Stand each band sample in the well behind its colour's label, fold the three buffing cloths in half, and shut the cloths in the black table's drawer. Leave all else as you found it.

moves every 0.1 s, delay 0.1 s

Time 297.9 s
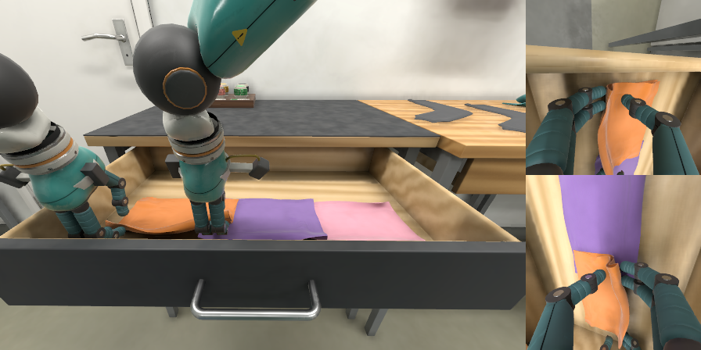C528 R482557323499594534501534406022t500480645i512519647m488518646e539455303 L435559320500594534499466594022t500521646i512481647m488481647e374492260 E500529

R500490498 L500490498m500499500
R500487499500500499500 L500487499
R501484500 L500484500
R501480501 L500481501
R501477502 L502477502
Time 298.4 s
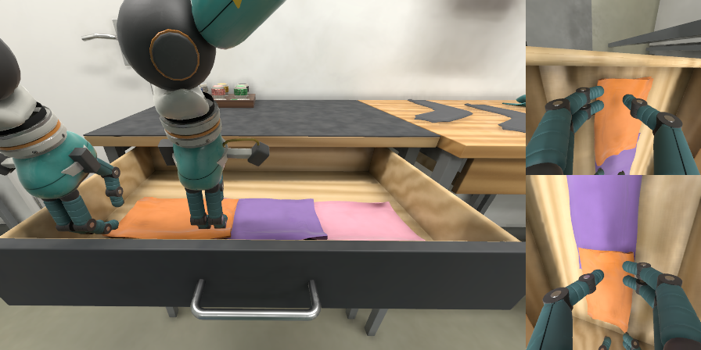C528 R482550322500594534501534406026t500478645i512521646m488521646e540450302 L435553319500594534499466594026t500522646i512479647m488479647e372489260 E500529

R503475503 L503474503
R506473505 L505473504
R508472505e512478497 L508472505
R511472505 L511472505
R512475504 L513475504
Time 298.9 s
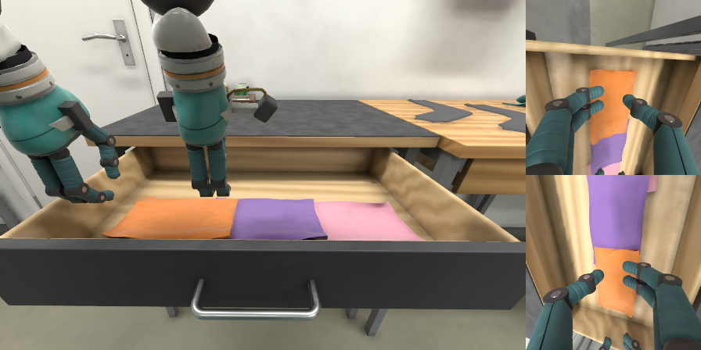C528 R484536324500594534501534406026t500478645i512521646m488521646e545440301 L437539321500594534499466594026t500522646i512479647m488479647e373483264 E500529

R511481503 L512480503
R509485503 L509485502
R505492502 L504492501
hold
L500500501
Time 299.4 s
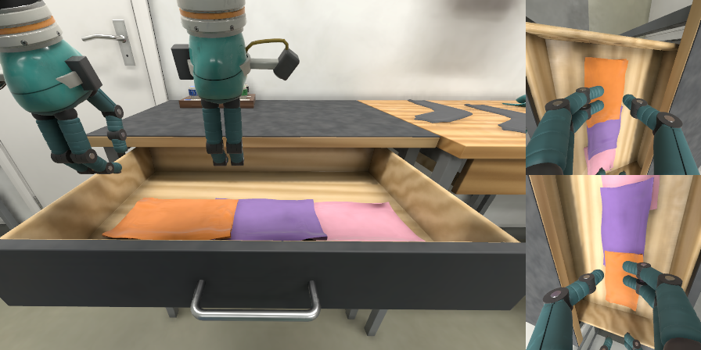C529 R490527326500594534500534406026t500478645i512521646m488521646e553434300 L443529322500594534499466594026t500522646i512479647m488479647e377481270 E500529

hold
R500500500
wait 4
L499500499501501500500t500498500i500501500m500501500
L498499499502503499500t500494498i500505499m500504499
L497499499504507498500t500496500i500504500m500504500
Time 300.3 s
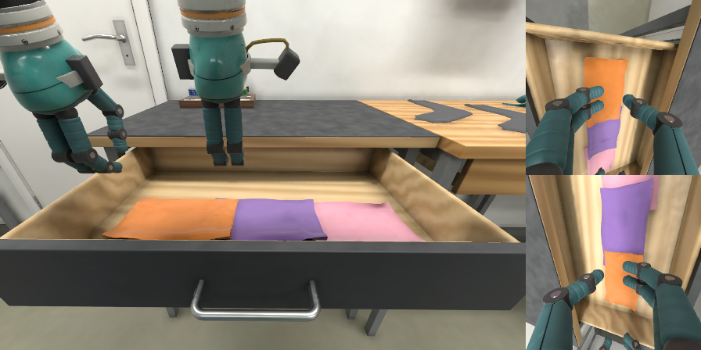C528 R489527325500594534500534406026t500478645i512521646m488521646e552434300 L443529322500594535499465594025t500522646i512479647m488479647e376481269 E500529

L496499498507510498500t500492497i500506498m500506498
L495498496509512497500t500499500i500503500m500503500
L494498494509513496500t500495499i500505499m500504499
L493498493510514496500t500488496i500510497m500510497
L494498492510514496500t500500501i500501500m500501500
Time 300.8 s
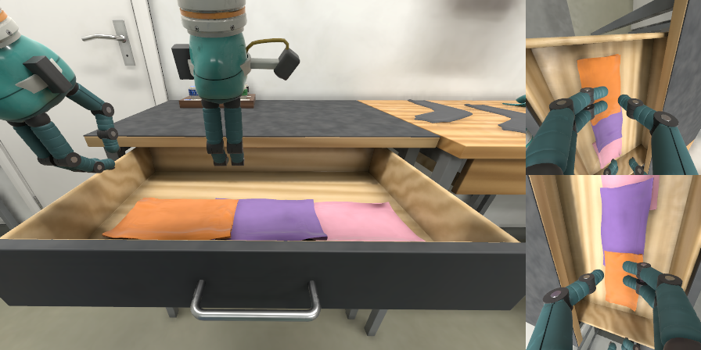C528 R489527325500594534500534406026t500478645i512521646m488521646e552434300 L440529321512588545515453587013t500515644i512485646m488485646e368476258 E500529

L494499491510514496500t500495498i500505499m500505499
L494499490510513496500t500504503i500499502m500499502
L495499490510513497500t500498500i500501500m500501500
L495500489510514497500t500491496i500507497m500507497
L495500489510514496500t500500501i500501500m500500501
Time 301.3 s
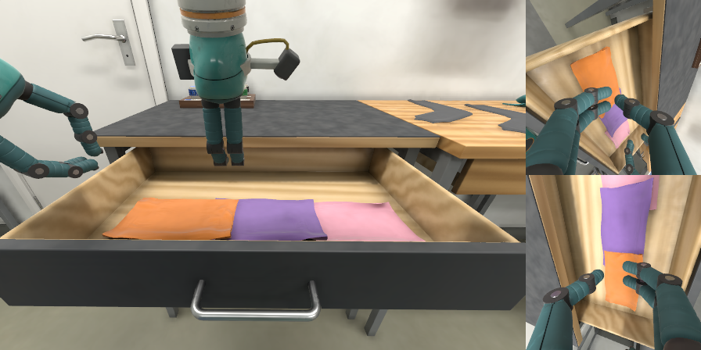C529 R490527326500594534500534406026t500478645i512521646m488521646e553434301 L438527317530577556532437570004t500511644i512490646m488489646e362461243 E500529

L496500489509513496500t500494497i500506498m500505498
L498500492506509497500t500505503i500497502m500498502
Lt500497499i500501500m500502499
Lt500505503i500497502m500497502e499505497
hold
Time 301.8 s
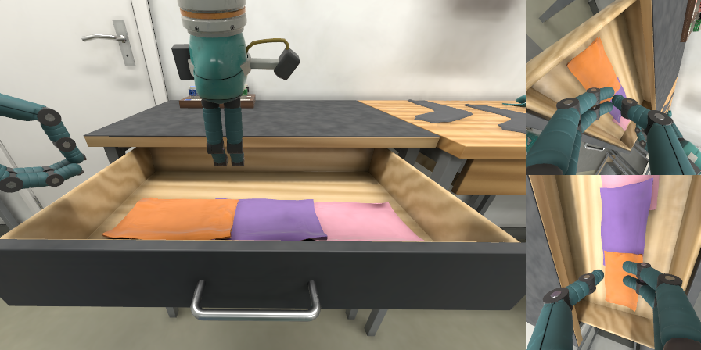C529 R490527326500594534500534406026t500478645i512521646m488521646e553434301 L437527312544568558541427555000t500507644i512493645m488492645e362449236 E500529

Lt500502502i500499502m500499502e498506496
L498499500502500499500t500497501i500503501m500503501
L496500498503501498500i500504500m500504500
L498500495503503497500t500498499i500502499m500502499
L501501494503504496500t500490495i500509496m500508496
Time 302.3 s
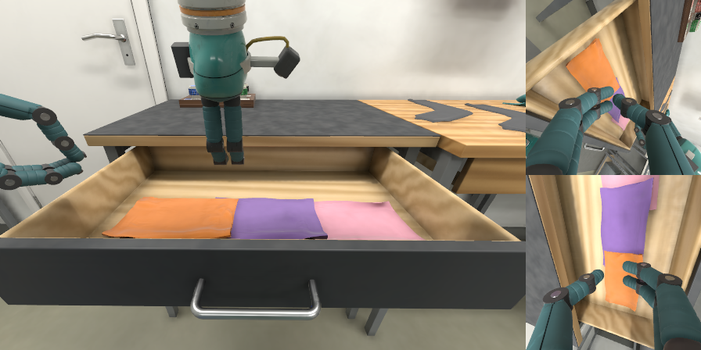C528 R489526325500594534501534406026t500478645i512521646m488521646e552434300 L436527311545566560540425553000t500507646i512493647m488493647e362449234 E500529

L500501494504504496500t500481489i500515493m500515493
L498501492504504496500t500474483i500521489m500521489e495509484
L495501486506506494500t500481489i500515492m500515493e491521469
L494501480509508491500t500489494i500510496m500509496
L494502476511508489500t500496498i500504499m500503499
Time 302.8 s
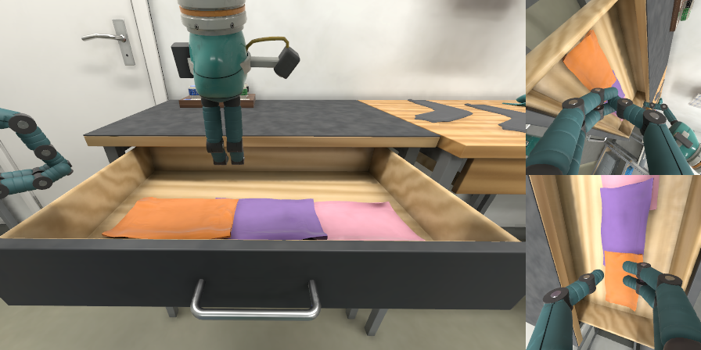C528 R489526325500594534500534406026t500478645i512521646m488521646e552434300 L435527306556557560537418543000t500501643i512498645m488498645e360452226 E500529

L495503475511509488500t500502501i500499501m500498501e498544449
L497502476511509489500t500502500i500499500
L497504475510508489500i500499500
L499507472510504489500m500499500
L501513470509499490500
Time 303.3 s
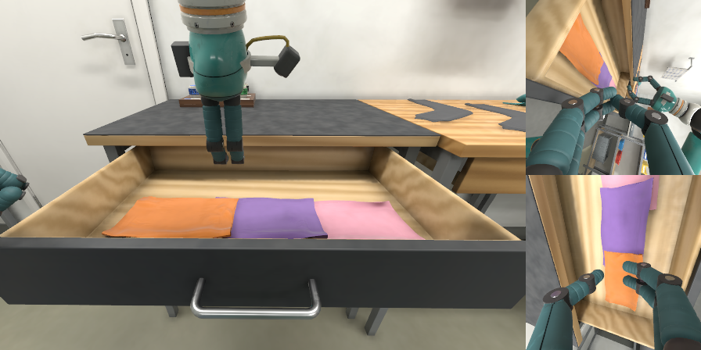C528 R489526325500594534500534406026t500478645i512521646m488521646e553433300 L433528293575531559524405520000t500504644i512496646m488496646e360473200 E500529

L504523469508495492500
L507531472506491493500
L513535482504487496500
L521535491501485498500
L529533496499485500500m500501500
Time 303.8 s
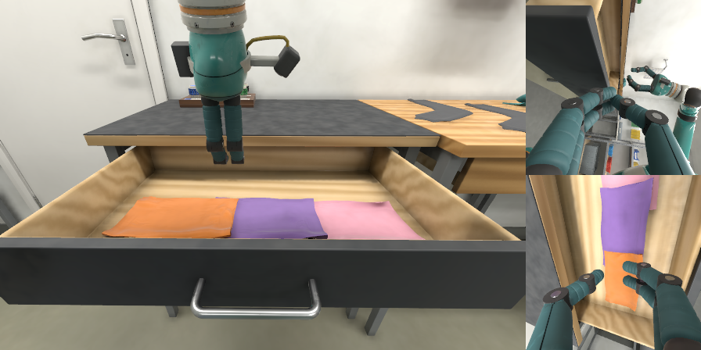C528 R489526325500594534500534406026t500478645i512521646m488521646e553434300 L436541279569512571509401509000t500504644i512496646m488495646e377497175 E500529

L535529498498485501500
L536524500498484501500
L534519501498484501500
L531515503498483501500
L528512505498483501500
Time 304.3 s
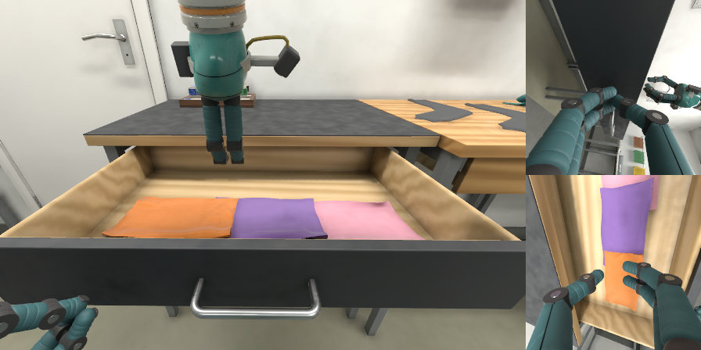C528 R489526325500594534500534406026t500478645i512521646m488521646e553434300 L454556278545514588506401513000t500504644i512496646m488496646e407516162 E500529

L525509506498485501500
L521506506498487501500
L515503505499491501500
L509502504499495500500t500499500e531498500
Li500501500e514498500
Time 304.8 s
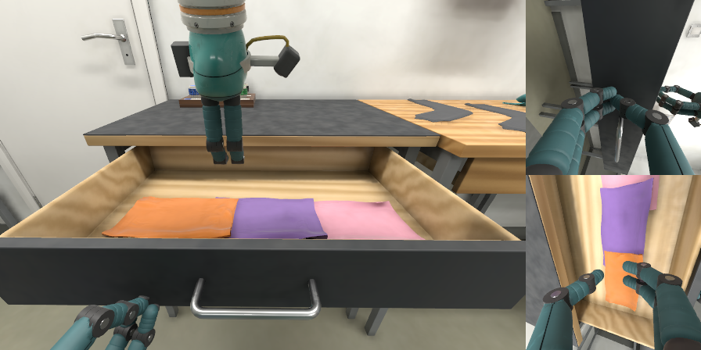C528 R489526325500594534500534406026t500478645i512521646m488521646e552434300 L466560281521517596504401517000t500504644i512496646m488496646e442521157 E500529

hold
L500500500500500500500
hold
L500500500
hold
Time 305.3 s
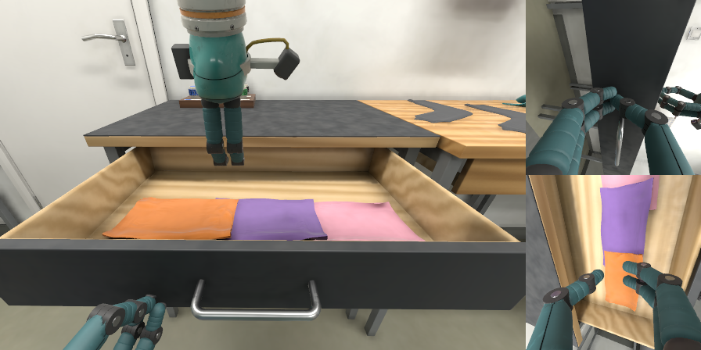C528 R489527325500594534500534406026t500478645i512521646m488521646e552434300 L467561282519518597503402517000t500504644i512496646m488496646e446521157 E500529

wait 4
L500500502
L500500504m500501500
L500500506
L500500507
L501500507
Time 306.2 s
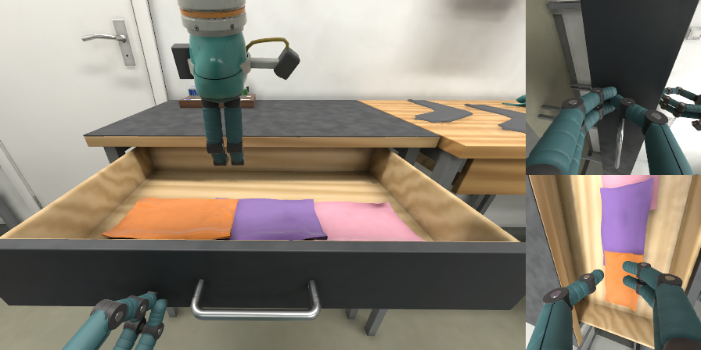C528 R489527325500594534500534406026t500478645i512521646m488521646e552434300 L467561283519518597504402517000t500504644i512496646m488496646e445522158 E500529

L500500507
L500499510
L500499513
L500499515t500489495i500507497m500508496
L500498516t500479488i500515492m500516491
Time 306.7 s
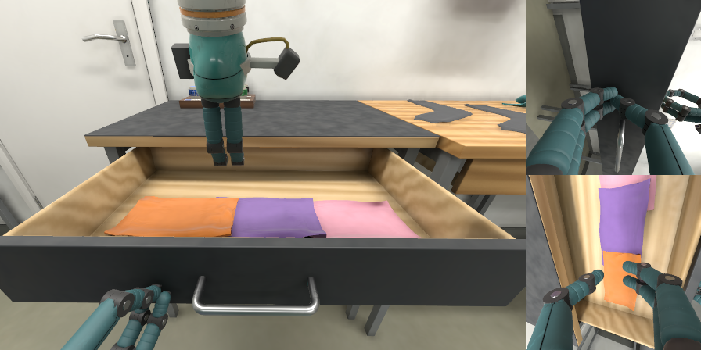C529 R489527331500594534500534406026t500478645i512521646m488521646e551435305 L466562292520518596504402518000t500504644i512497645m488496646e442525166 E500529

L501498518t500475484i500519490m500519489
L500498520
L500497522i500518491
L501497524t500480486
L501497526
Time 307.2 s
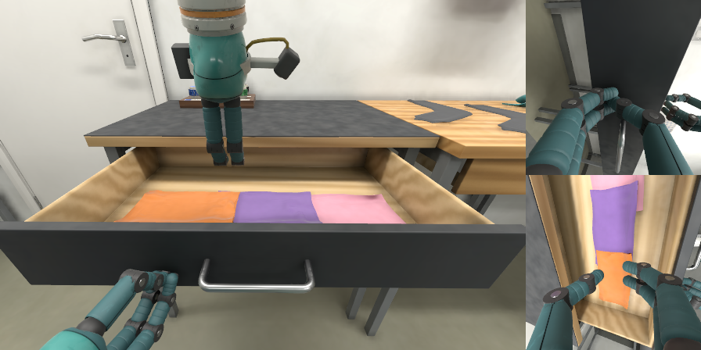C528 R489527325500594534500534406026t500478645i512521646m488521646e552434300 L467561293519518596503402518000t500500642i512498644m488498645e441530166 E500529

L501497528
L501497531t500482488i500516492m500516491
L501497534t500488492i500511495m500511494
L501497535t500494496i500506498m500506497e490517534
L501497536t500500499i500501501m500501500
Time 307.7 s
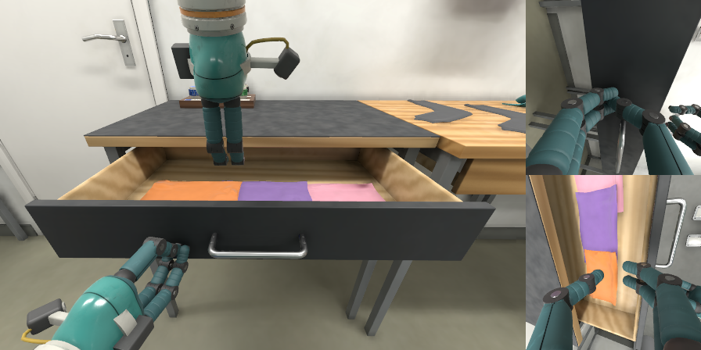C528 R489527325500594534500534406026t500478645i512521646m488521646e552434300 L467561306519518597503402518000t500500642i512498644m488498645e436537178 E500529

L501498536t500504501i500497503m500497501
L501498536
L501498536t500498499i500501501m500501499
L502498537t500487493i500509497m500511495
L502498536t500478486i500517492m500518490
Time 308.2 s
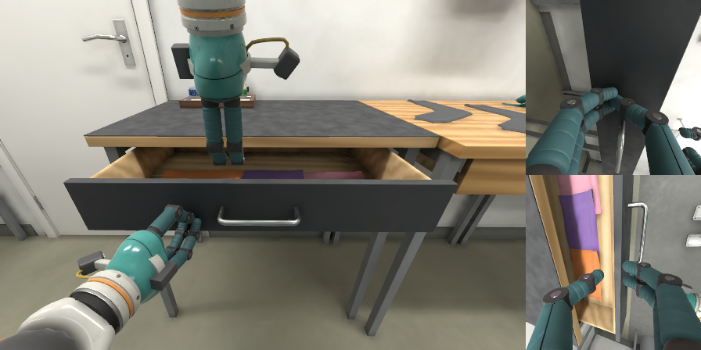C528 R489527325500594534500534406026t500478645i512521646m488521646e552434300 L467561322519518597503402518000t500504643i512498644m488496645e432544195 E500529

L502498536t500478486i500517492m500518490
L502497536t500479486i500517492
L502497535
L502497534t500480487i500517492m500517490e499503534
L502496533e500502532
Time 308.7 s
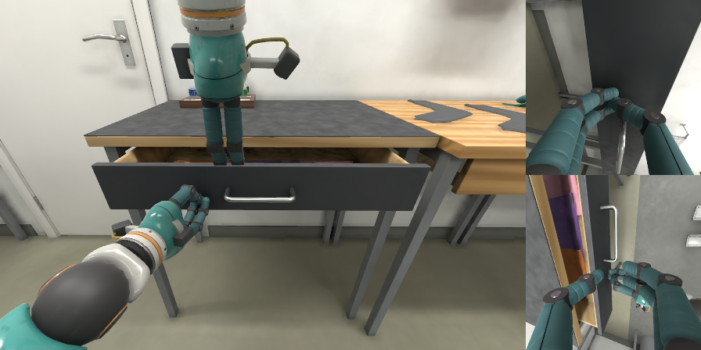C528 R489527325500594534501534406026t500478645i512521646m488521646e552434300 L467562338518518597503402518000t500499642i512499643m488499644e431547211 E500529

L502496531
L502496530t500483489i500514494m500515492
L502497527t500489493i500510497m500510495
L502497524t500494496i500505499m500505497
L502497521t500501500i500500502m500501500
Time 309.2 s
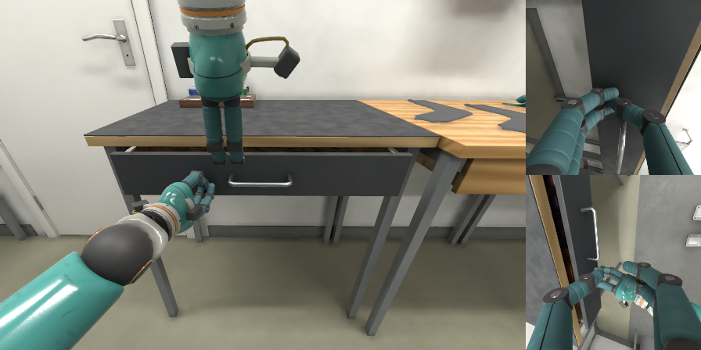C528 R489526325500594534501534406026t500478645i512521646m488521646e552434300 L467561351518518597503402518000t500500642i512499643m488499645e431547224 E500529

L502497519t500505501i500496503m500496501
L503497516t500504501m500497501
L503498513i500496503m500497501
L502498511
L502498509t500492496i500503499m500506497
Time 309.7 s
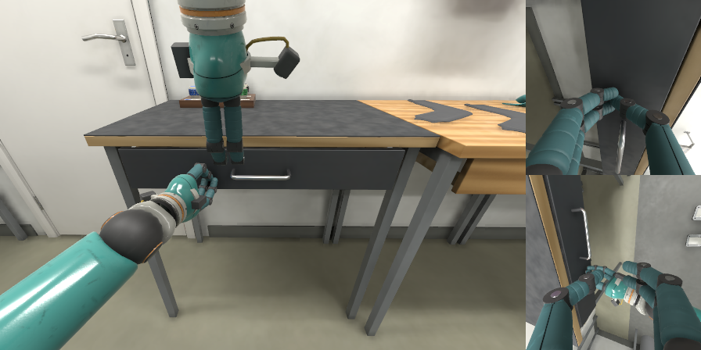C528 R489526325500594534500534406026t500478645i512521646m488521646e552434300 L467561357518518597503402518000t500504643i512498643m488496646e431546230 E500529

L502498508t500482489i500512495m500515492
Lt500477485i500516492m500519489
Lt500479487m500518490
hold
Li500516493
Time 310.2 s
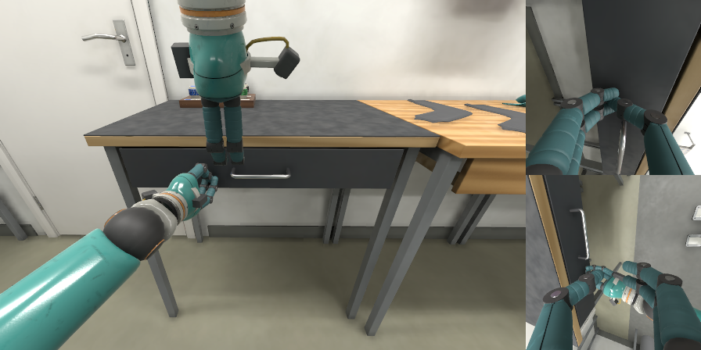C528 R489526325500594534501534406026t500478645i512521646m488521646e552434300 L467562358518518597503402518000t500499641i512499642m488498644e431546232 E500529

L502496507t500481488
L502496509
L502496511t500483489i500514494m500515492
L502496512t500489493i500509497m500510495
L502496512t500495497i500505500m500505498
L502497511t500501500i500500502m500501500
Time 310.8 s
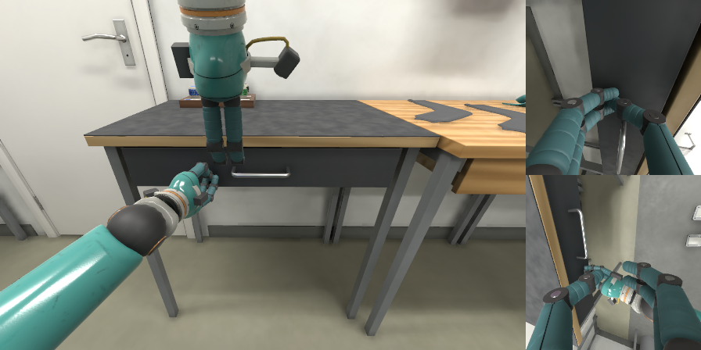C528 R489526325500594534500534406026t500478645i512521646m488521646e552434300 L467561360518518597503402518000t500499641i512499643m488498645e431546234 E500529

L502497511t500505502i500496503m500497501
L502497511t500504501m500497501
L502497511t500504501
L502498511i500496503
L502498511
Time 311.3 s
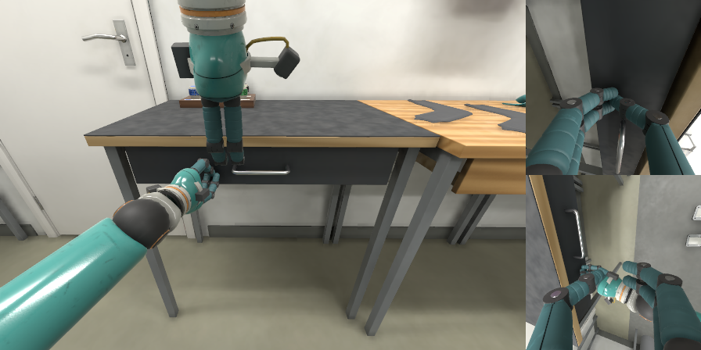C528 R489526325500594534500534406026t500478645i512521646m488521646e552434301 L467561363518518597503402518000t500504643i512498643m488495646e432545236 E500529

L502498510t500492496i500503500m500507497
L502497510t500482490i500511495m500516492
L502497510t500477486i500516493m500520489
L502497510i500516493
L502496510
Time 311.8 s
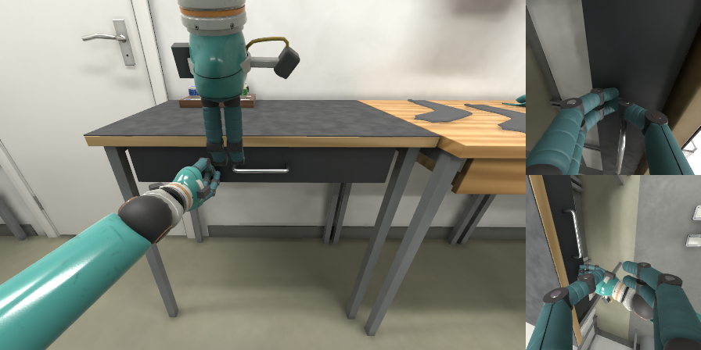C528 R489526325500594534500534406026t500478645i512521646m488521646e552434300 L467562366518518597503402518000t500500641i512499642m488498645e432545239 E500529

L502496510
L502496509
L502496509
L502496509t500483489i500514494m500515491
L502496510t500489494i500509497m500510495
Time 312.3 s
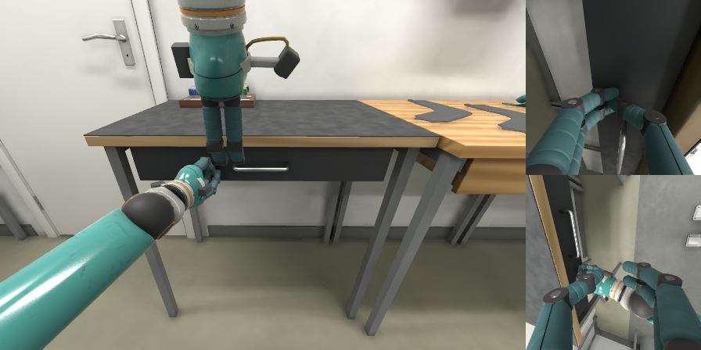C528 R489526325500594534501534406026t500478645i512521646m488521646e552434300 L467562368518518597503402518000t500499641i512499642m488498645e432544241 E500529

L502496510t500495497i500504500m500505497
L502495511t500501500i500499503m500501500
L502496513t500505502i500495504m500497501
L500501501500500500500t500499499i500500502m500502499
Lt500488494i500507499m500511494
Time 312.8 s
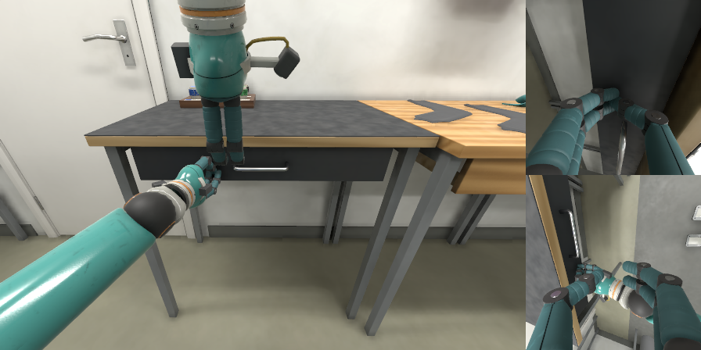C529 R489527331500594534500534406026t500478645i512521646m488521646e552435305 L466563374519518596503402518000t500502642i512499642m488496646e432545247 E500529

Lt500478486i500517492m500519489
hold
hold
hold
Rt500497500i500503500m500503500 L501498500t500482488m500516491
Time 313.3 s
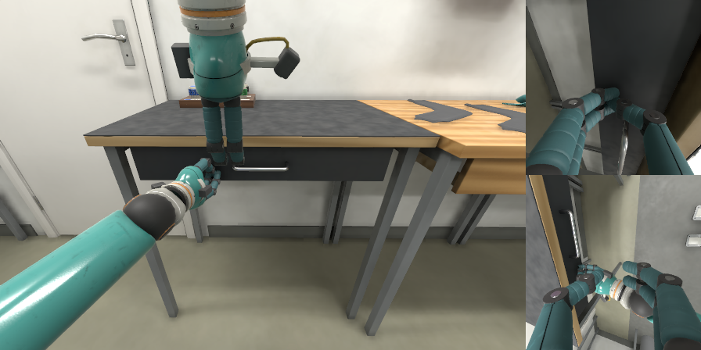C528 R489527325500594534500534406026t500478645i512521646m488521646e552434300 L467562368517519597503402519000t500499641i512500643m488499644e433544240 E500529

Rt500496500i500504500m500504500 L501498497t500490494i500508497m500509495
L500499494t500505500i500495501m500496500
Rt500497500i500504500m500504500 L500500490t500513503i500489503m500490502
L500500486t500517503i500484503m500486502
Rt500497500i500503500m500503500 L500500483t500513503i500488503m500490502
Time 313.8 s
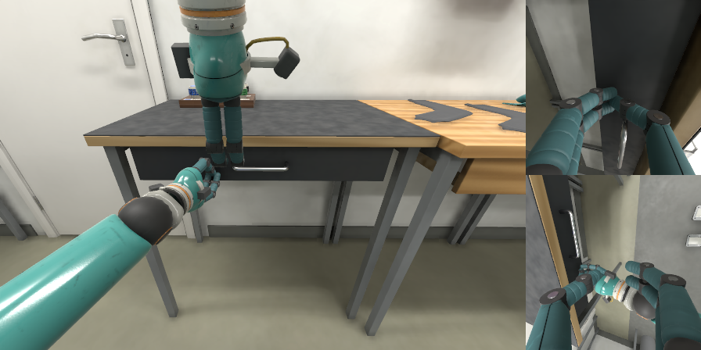C528 R489527325500594534501534406035t500474645i512525646m488525646e552434300 L467562364518519597503402518000t500506642i512494645m488493645e432545238 E500529

L499500480t500511501i500489501m500490501
Rt500497500i500503500m500503500 L500500477t500506501
L500500475t500507501i500493500m500493500
Rt500497500i500503500m500503500 L500500474t500505501i500495500m500494500
L500500473t500505500i500495500m500494500
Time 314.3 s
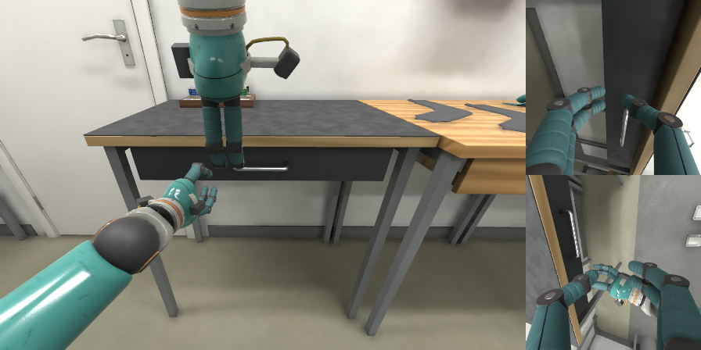C528 R489527325500594534501534406042t500470645i512529646m488529646e552434300 L467562352518519597503402518024t500521645i512480647m488480647e431547227 E500529

Rt500497500i500503500m500503500 L500500473t500504500i500496500
L500500475t500505500i500495500m500495500
Rt500497500i500503500m500503500 L500500477i500496500e504500476
L500500481t500505500i500495500m500495500e505499479
Rt500496500i500504500m500503500 L500500484
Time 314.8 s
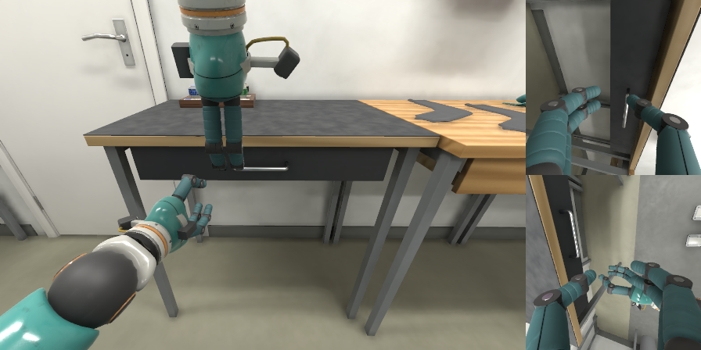C528 R489527325500594534500534406049t500466645i512532646m488533646e552434300 L467562338518519597503402519037t500528645i512473647m488473647e431547213 E500529

Rt500497500i500503500 L500500487t500506500i500494500m500494500
Rt500497500i500504500m500504500 L500500490t500504500i500496500m500496500
Rm500503500 L500500493t500506500i500494500m500494500
L500500495
hold
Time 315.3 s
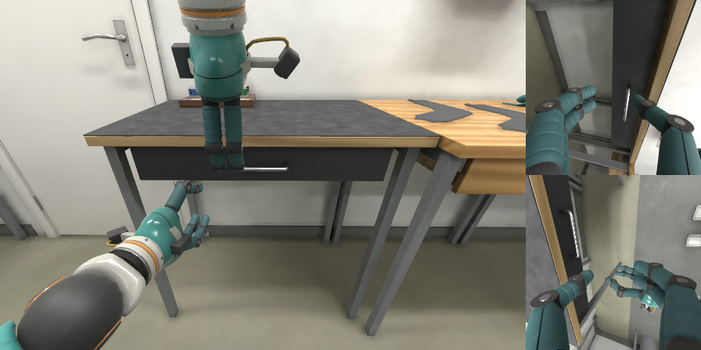C528 R489527325500594534500534406057t500463645i512537646m488536646e552434300 L467562332518519597503402518051t500535645i512467647m488467647e431546206 E500529

hold
hold
hold
hold
hold
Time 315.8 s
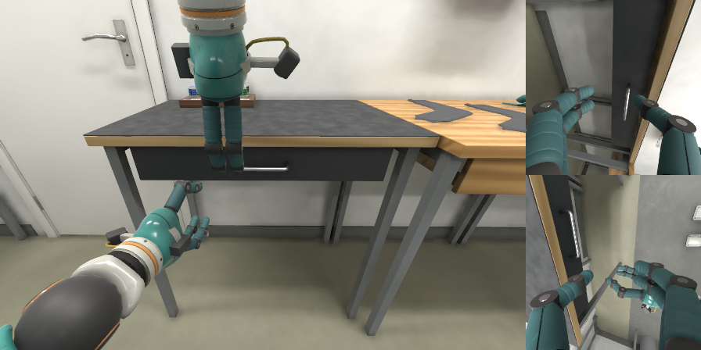C528 R489527325500594534500534406057t500463645i512537646m488537646e552434300 L467562332518518597503402518055t500537645i512465647m488465647e431546205 E500529

hold
hold
hold
hold
hold
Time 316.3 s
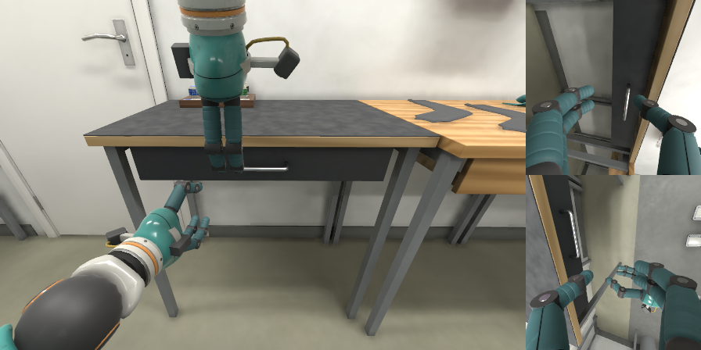C528 R489527325500594534500534406057t500463645i512537646m488537646e552434300 L467562332518519597503402518055t500537645i512465647m488465647e431546205 E500529

done
